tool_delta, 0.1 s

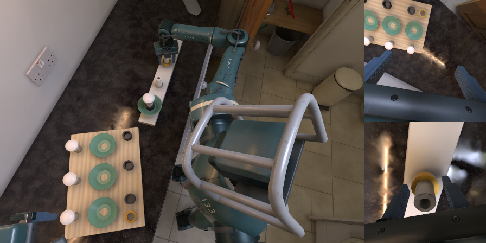R -23 848 696, 1 100 3, 98 -2 18, 58. L -212 428 -80, 0 100 0, 13 0 -99, 110. Base. Camera 903, 6 92 39, 100 -7 0

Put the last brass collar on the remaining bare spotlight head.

R501500464500500500500 B500500500
